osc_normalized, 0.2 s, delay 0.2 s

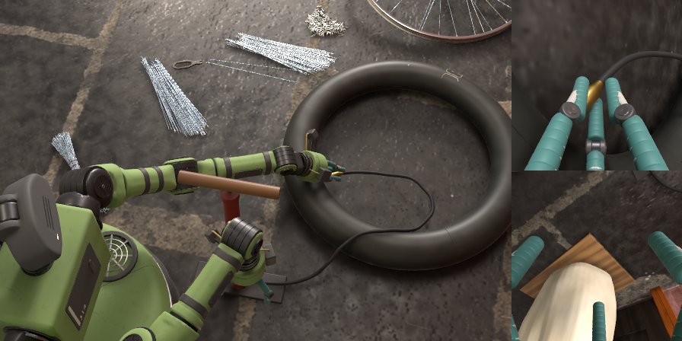R 464 73 443, 0 0 -100, 0 100 0, 102. L 600 606 68, 61 37 -70, 60 36 72, 20. Camera 653 -548 2007, -13 50 -86, 98 20 -2

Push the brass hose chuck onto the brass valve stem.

[0.000, 0.000, 0.000, 0.000, 0.000, 0.000, -1.00, 0.031, 0.022, 0.081, 0.017, -0.029, -0.001, 1.00]
